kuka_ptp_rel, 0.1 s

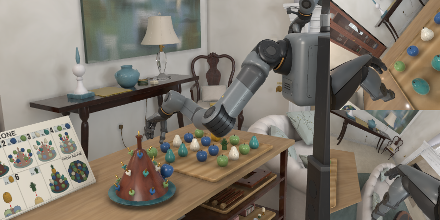R joints 84 56 -43 99 -111 99 -126, 544 -64 505, 0 0 -100, 100 0 0, 96, tips 17 -13 122, 29 106 123, 6 107 125, -18 107 121. L joints -29 40 20 110 16 -59 34, 363 622 127, -5 17 -98, -79 -61 -6, 63, tips 17 -7 124, 27 -86 125, 6 -86 125, -13 -40 66. Torso joints 750. Base. Camera -1316 632 645, 97 -3 -23, -4 -100 -4

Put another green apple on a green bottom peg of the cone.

L: PTP_REL {A1 3.92, A2 1.98, A3 -1.23, A4 -4.69, A5 4.38, A6 1.21, A7 -2.61}
L: GRIP(62.1)
